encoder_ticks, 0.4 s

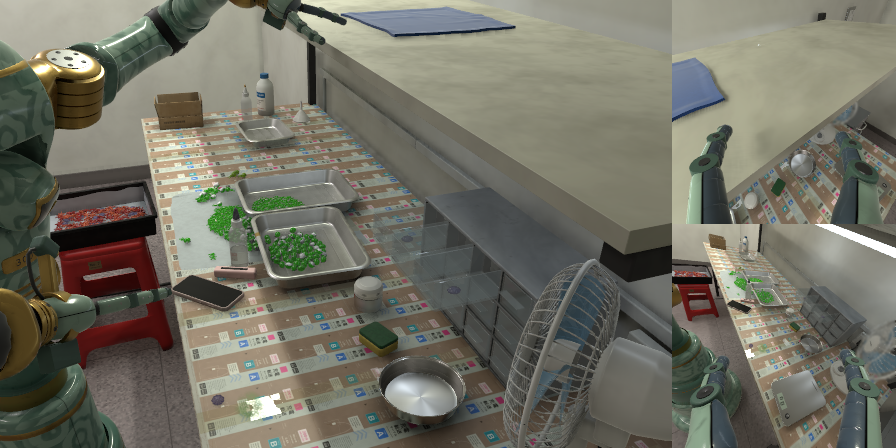R joints 48 48 -30 99 122 -83 12, 376 -111 447, -13 90 -43, 91 28 32, 83, tips 0 -49 96, 0 49 97. L joints 73 104 -38 125 74 -61 123, 357 376 616, 90 15 -40, 11 -99 -12, 82, tips 0 47 97, 0 -46 98. Torso joints 493. Camera 763 -439 779, -39 79 -47, 90 44 0
2597,2598,1701,3176,3432,1105,2182,83,0,-49,96,0,49,97,2880,3226,1615,3474,2885,1356,3451,82,0,47,97,0,-46,98,493

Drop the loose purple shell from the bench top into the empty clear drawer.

2597,2597,1701,3175,3431,1104,2181,83,0,-49,96,0,49,97,2890,3203,1657,3575,3036,1318,3409,73,0,43,97,0,-42,97,493
